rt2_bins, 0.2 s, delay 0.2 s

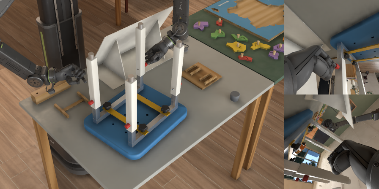R 413 -229 179, 99 14 -3, -12 96 26, 0, tips 18 37 67, 15 40 105, 5 37 63, -8 34 56, -18 33 50. L 464 70 149, 11 -99 -2, 50 4 87, 0, tips 18 -37 68, 15 -38 104, 5 -36 62, -8 -34 55, -19 -33 50. Base. Camera 1479 -908 1203, -55 51 -66, 68 74 1

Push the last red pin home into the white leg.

0 128 128 128 128 128 128 255 128 128 128 128 128 128 128 128 128 128 128 128 128 128 128 128 126 128 128 128 128 255 128 128 128 128 128 128 128 128 128 128 128 128 128 128 128 128 128 128
